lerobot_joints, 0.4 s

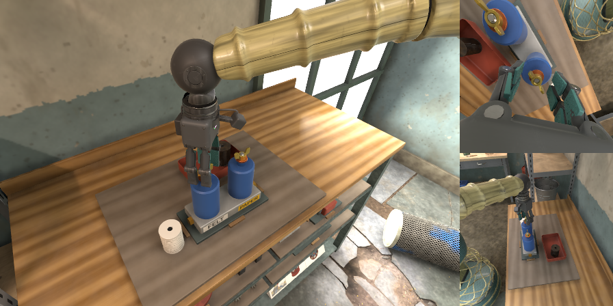R joints 133 10 65 96 -47 -74 13, 644 178 197, -1 1 -100, -83 55 1, 56. Torso joints 470. Camera 247 271 593, 71 -27 -65, -35 -94 1
{"j1.pos": 133.1, "j2.pos": 10.2, "j3.pos": 65.2, "j4.pos": 95.5, "j5.pos": -46.6, "j6.pos": -73.7, "j7.pos": 13.1, "grip.pos": 50, "t1.pos": 469.8}

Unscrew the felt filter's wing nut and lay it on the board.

{"j1.pos": 141.3, "j2.pos": 5.6, "j3.pos": 54.8, "j4.pos": 95.6, "j5.pos": -35.3, "j6.pos": -66.8, "j7.pos": 58.9, "grip.pos": 50, "t1.pos": 469.9}
